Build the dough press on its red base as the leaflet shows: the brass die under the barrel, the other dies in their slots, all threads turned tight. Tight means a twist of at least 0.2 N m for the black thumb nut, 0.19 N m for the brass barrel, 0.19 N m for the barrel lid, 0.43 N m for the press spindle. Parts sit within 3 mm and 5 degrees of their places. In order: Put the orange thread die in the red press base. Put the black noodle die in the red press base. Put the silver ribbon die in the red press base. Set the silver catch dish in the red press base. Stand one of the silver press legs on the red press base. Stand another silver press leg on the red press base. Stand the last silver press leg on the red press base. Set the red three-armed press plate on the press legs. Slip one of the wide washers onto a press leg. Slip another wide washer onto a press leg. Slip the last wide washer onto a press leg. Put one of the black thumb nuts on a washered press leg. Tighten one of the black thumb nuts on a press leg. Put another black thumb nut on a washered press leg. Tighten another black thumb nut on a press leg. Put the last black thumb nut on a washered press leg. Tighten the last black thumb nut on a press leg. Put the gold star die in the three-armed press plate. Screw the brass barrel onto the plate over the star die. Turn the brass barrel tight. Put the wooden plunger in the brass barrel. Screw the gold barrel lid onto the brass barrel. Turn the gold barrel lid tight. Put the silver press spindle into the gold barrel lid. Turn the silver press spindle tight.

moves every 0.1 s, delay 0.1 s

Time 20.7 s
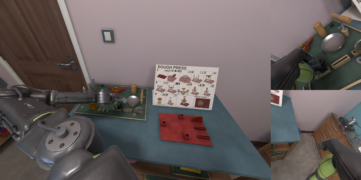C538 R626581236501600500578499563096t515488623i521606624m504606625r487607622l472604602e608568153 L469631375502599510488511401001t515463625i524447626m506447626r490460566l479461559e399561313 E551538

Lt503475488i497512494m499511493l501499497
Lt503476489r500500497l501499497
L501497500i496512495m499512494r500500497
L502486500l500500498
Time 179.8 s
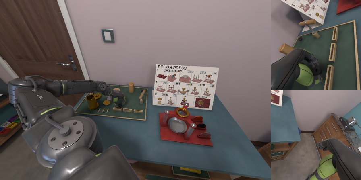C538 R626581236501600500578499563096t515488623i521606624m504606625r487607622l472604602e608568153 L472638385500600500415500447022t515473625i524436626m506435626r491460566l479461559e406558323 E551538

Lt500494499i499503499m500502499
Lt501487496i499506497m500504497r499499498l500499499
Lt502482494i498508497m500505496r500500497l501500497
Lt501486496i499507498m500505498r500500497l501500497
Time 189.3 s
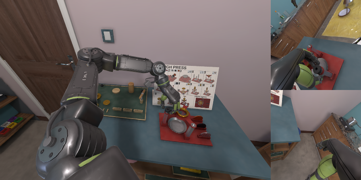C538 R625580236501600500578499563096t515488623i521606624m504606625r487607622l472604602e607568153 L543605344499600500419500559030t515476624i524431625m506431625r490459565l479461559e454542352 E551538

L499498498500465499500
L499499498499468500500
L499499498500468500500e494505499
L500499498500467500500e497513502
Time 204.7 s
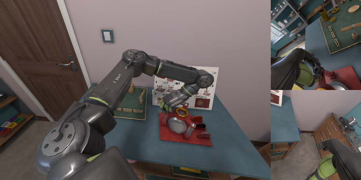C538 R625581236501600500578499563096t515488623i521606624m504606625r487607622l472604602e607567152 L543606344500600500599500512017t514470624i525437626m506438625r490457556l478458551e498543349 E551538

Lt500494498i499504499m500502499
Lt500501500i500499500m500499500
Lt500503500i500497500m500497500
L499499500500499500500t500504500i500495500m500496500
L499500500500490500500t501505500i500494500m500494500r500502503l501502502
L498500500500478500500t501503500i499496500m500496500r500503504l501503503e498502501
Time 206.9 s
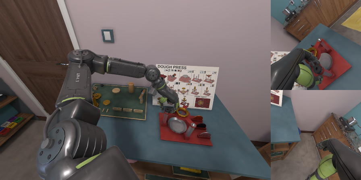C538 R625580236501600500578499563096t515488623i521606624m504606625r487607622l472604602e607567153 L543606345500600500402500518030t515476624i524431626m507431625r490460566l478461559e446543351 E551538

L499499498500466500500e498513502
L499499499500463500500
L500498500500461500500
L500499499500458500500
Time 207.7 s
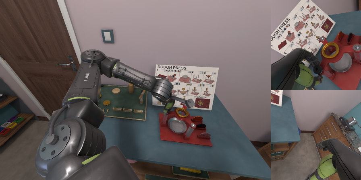C538 R625581236501600500578499563096t515488623i521606624m504606625r487607622l472604602e607568153 L543606344501600499449500414030t515476624i524431626m507431625r490460566l478461559e461543354 E551538

L499499499500443501500
L499499500500443502500e553488490
L499500499500443502500e549478484
L499498499500448501500e537478484
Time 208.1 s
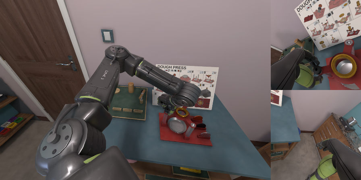C538 R625581236501600500578499563096t515488623i521606624m504606625r487607622l472604602e607567153 L543606344501600499531499405030t515476624i524431626m507431625r490460566l478461559e484539352 E551538

L499498500500457501500e527486487
L499498501500470500500
L499499500500486500500
L498500500
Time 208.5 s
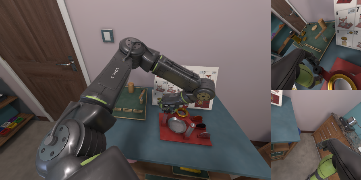C538 R625581236500600500578499563096t515488623i521606624m504606625r487607622l472604602e607567153 L543606344500600500582500443030t515476624i524431626m507431625r490460566l478461559e496533347 E551538

hold
L498499500500500500500
hold
L499499500
Lt500495500i500507500m500505500
hold
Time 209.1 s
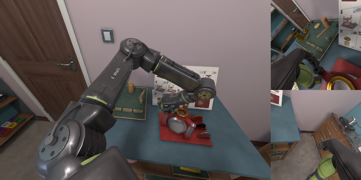C538 R625581236501600500578499563096t515488623i521606624m504606625r487607622l472604602e607567153 L543606344500600500584500445030t515476624i524431626m507431625r490460566l478461559e496533347 E551538

Lt500495500i500507499m500505500
Lt500498500i500503499m500505500
Lt501494499i499505499m500503499r500500499
Lt501487496i499508498m499505497r500500497l501499498
L499499500500505500500t501484495i498509497m499505497
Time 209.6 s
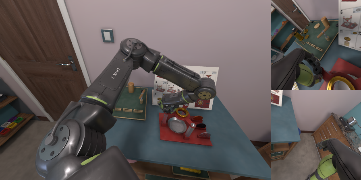C538 R625581236501600500578499563096t515488623i521606624m504606625r487607622l472604602e607567153 L543606344500600500584500445021t515473625i524437626m507436626r490460566l478461559e496533347 E551538

L499499500500517500500t501488497i499507498m500504498r500500497l501499497
L498499500500531500500r500500497e488493502
L498499500500545499500r500500497l500500498
L498499499500553499500t501488497i499508498r500500497l500500498e467493507
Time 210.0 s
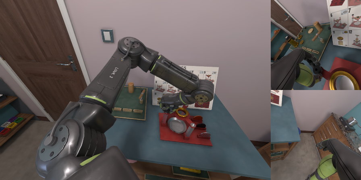C538 R625581236500600500578500563096t515488623i521606624m504606625r487607622l472604602e607567153 L543606344499600500567500426019t515471624i524437626m506437625r490460562l479460556e493531347 E551538

L498499499500556500500t501486496i498509497m499505498r500500497l500500498
L498499500500556500500t501485495i498510497m499506498l500499498
L498499500499557500500t501484495r500499497l500499498e440518510
L498499500500556500500l500499498
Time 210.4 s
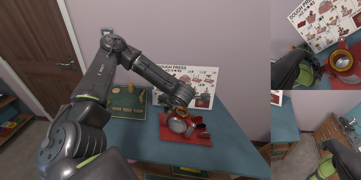C538 R625580236500600500578499563096t515488623i521606624m504606625r487607622l472604602e607567153 L543606344500600500490500400019t515471624i524437626m506437625r490460559l479460554e476531351 E551538

L498499500500552499500l500499498
L498498500500548499500r499499499
L498498500500543500500e463512495
L499499501500538500500
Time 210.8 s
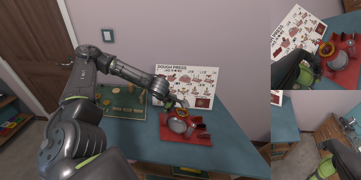C538 R625580236501600500578499563096t515488623i521606624m504606625r487607622l472604602e607567152 L543606344499600500422500438018t515470624i524437626m506437625r490459557l478458551e452540351 E551538

L499499501499535500500r500498499
L499499501499534500500e490511499
L499499501499534499500
L499499501499534500500e502514503
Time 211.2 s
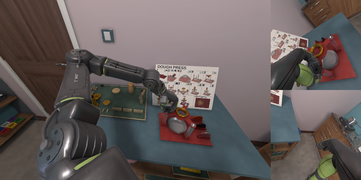C538 R625581236500600500578499563096t515488623i521606624m504606625r487607622l472604602e607568153 L543606344499600501401499489018t515470624i524437626m506437625r490457556l478458551e445544350 E551538

L499499501499536500500e508518505
L499499501499539500500e515516506
L499499500499542501500
L500499500499548501500
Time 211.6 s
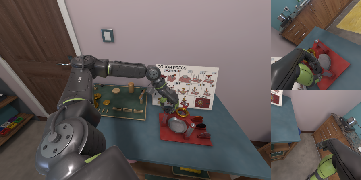C538 R625580236501600500578499563096t515488623i521606624m504606625r487607622l472604602e607567153 L543606345500600501410500543018t515470624i524437626m506437625r490457556l478458551e448550352 E551538

L500499500499554500500
L500499500500557500500
L500499499500557500500e556500502
L500500499500557501500t500485495i498511496
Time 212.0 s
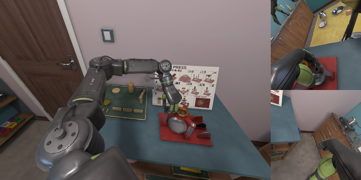C538 R625580236501600500578499563096t515488623i521606624m504606625r487607622l472604602e607567153 L543606345500600500467500594018t515470624i524437626m506437625r490457556l478458551e466552355 E551538

L500500499501557501500e551497494
L500499499501557500500
L500499499501557500500e540487490
L500499499501557501500e533477488
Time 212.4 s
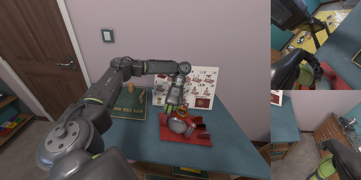C538 R625581236501600500578500563096t515488623i521606624m504606625r487607622l472604602e607567152 L543606344501600500551500586018t515471624i524437625m506437625r490457556l478458551e486552353 E551538

L499499500501556501500e527472487
L499499500501549500500e517478490
L499499500501538500500
L499499500501522500500
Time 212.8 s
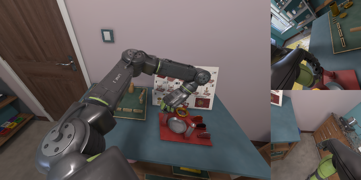C538 R625580236500600500578499563096t515488623i521606624m504606625r487607622l472604602e607567153 L543606344500600499597500523018t515471624i523437625m506437625r490457556l478458551e497542349 E551538

Lt500487496i499509497m501504498
L499499500500501500500t499489497i499508498m501502499
hold
Lt500491498i499506498
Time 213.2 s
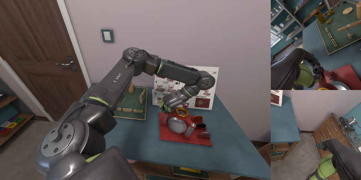C538 R625580236501600500578499563096t515488623i521606624m504606625r487607622l472604602e607567153 L543606344500600500600500503019t514471624i524437625m507437625r490457556l478458551e498541348 E551538

Lt500497499i500503499m500502499
Lt501501500i500499500m499500500
Lt500503500i500497500m500497500
L499499500500499500500t500504500i500496500m500496500
L499499500500489500500
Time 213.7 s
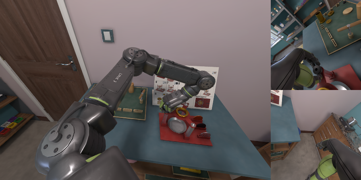C538 R625580236500600500578499563096t515488623i521606624m504606625r487607622l472604602e607567153 L543606344500600500600500503023t514473624i524435626m506435625r490457556l478458551e498541348 E551538

L498499500500476500500t500501500i500497500m500498500r500501502l500501501e499502501
L498499501500462500500t501500500m500498500r500504504l500500503
L498499501500450499500r500501505l500501503e486505506
L498500501500445499500r500501503l501502506
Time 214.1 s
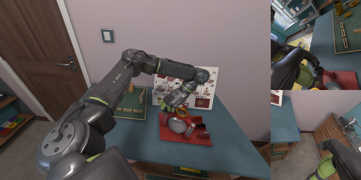C538 R625581236500600500578499563096t515488623i521606624m504606625r487607622l472604602e607567153 L543606344500600500589500546029t514475624i524431626m507431625r490459559l478459553e497542349 E551538

L498499501500444500500r500499504
L497499500500443500500r500500504l500500503e464504510
L497499500500443499500l500500502
L498499500500443499500r500500502e450497505
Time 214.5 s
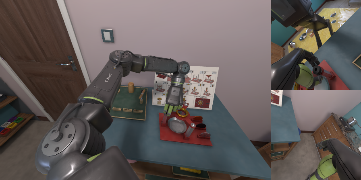C538 R625581236500600500578499563096t515488623i521606624m504606625r487607622l472604602e607568152 L543606345499600501523500597029t515475624i524431626m507431625r490459564l478460558e484545353 E551538

L498499500500443499500
L498498499500443499500r500501501
L498499499500444499500r500501501e450497495
L499499499500451499500
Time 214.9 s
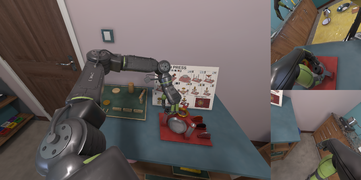C538 R625580236501600500578499563096t515488623i521606624m504606625r487607622l472604602e607567152 L543606345499600500440499580029t515475624i524431626m507430625r490459565l478461559e462544354 E551538

L499498498501457499500
L499498498501461499500
L500498498500464499500
L500499498500467499500
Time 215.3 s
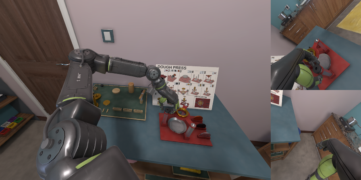C538 R625581236500600500578500563096t515488623i521606624m504606625r487607622l472604602e607568153 L543606345499600500404499528029t515475624i524431626m507430625r490460566l478461559e448543351 E551538

L499499498500468500500e494504498
L499499498500466500500e497513501
L499499499500463500500e504514503
L500498500500462500500
